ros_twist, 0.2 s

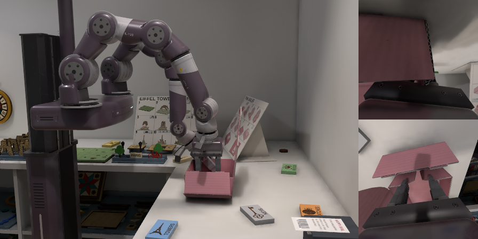R 455 -112 842, 2 18 -98, -100 2 -1, 52. L 466 123 794, 65 11 -76, 3 99 16, 19. Base. Camera 551 -1348 1208, -15 98 -15, 99 15 -2

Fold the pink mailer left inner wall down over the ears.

right_twist: {linear: {x: 0.000, y: 0.000, z: 0.000}, angular: {x: 0.00, y: 0.00, z: 0.00}}
right_gripper: {position: 0.054}
left_twist: {linear: {x: 0.000, y: 0.000, z: 0.000}, angular: {x: 0.00, y: 0.00, z: 0.00}}
left_gripper: {position: 0.015}
cmd_vel: {linear: {x: 0.000, y: 0.000}, angular: {z: 0.00}}
